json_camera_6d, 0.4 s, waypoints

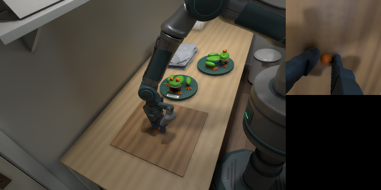R 96 165 886, 29 76 57, 73 21 -65, 31. Base. Camera 748, -18 -73 -66
{"arm": {"position": [0.096, 0.165, 0.886], "rotation": [0.623, -0.610, 0.491, 0.725, 0.213, -0.655], "gripper": 0.031}, "base": [0.000, 0.000, 0.000]}

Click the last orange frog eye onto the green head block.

{"arm": {"position": [0.097, 0.169, 0.889], "rotation": [0.623, -0.608, 0.492, 0.726, 0.215, -0.653], "gripper": 0.031}, "base": [0.000, 0.000, 0.000]}
